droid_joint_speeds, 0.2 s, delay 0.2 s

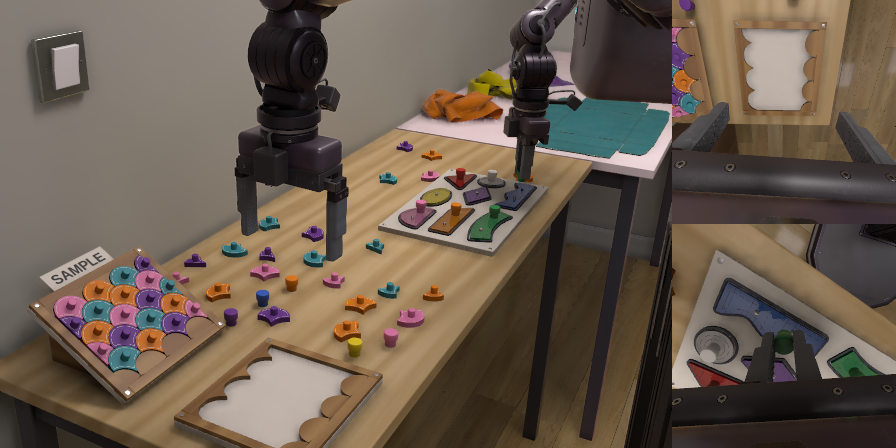R joints 67 104 -119 136 -45 -29 88, 174 -347 75, 0 0 -100, -33 94 0, 18. L joints 128 63 -141 97 -72 14 -173, 463 409 235, 0 0 -100, -93 36 0, 110. Torso joints 840. Base. Camera 251 1197 609, 18 -90 -40, -98 -20 1

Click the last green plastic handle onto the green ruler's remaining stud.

[0.41, -1.28, -0.22, -0.05, -0.49, -0.16, 1.47, 1.00, -0.01, 0.00, 0.00, 0.00, 0.01, -0.01, 0.00, 0.00, 0.005, 0.000, 0.000, 0.00]
